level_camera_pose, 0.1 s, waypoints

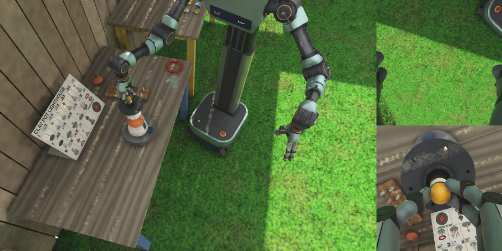R -306 1102 798, -1 100 -5, -49 -4 -87, 14, tips 0 -17 145, 12 15 146, -12 15 146. L 459 1106 540, -1 100 0, -3 0 100, 126, tips 0 79 143, 12 -78 144, -12 -78 144. Base. Camera 1444, 0 87 50, 100 0 0
R423775450499600495451496413014t500500500i500500500m500500500 L615776385499600500497500600126t500500500i500500500m500500500 B500500500

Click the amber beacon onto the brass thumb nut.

R424778450500600496451496413001t500521490i500479490m500484493 L615776385499600501497499600126t500501500i500500501m500500501 B499500500
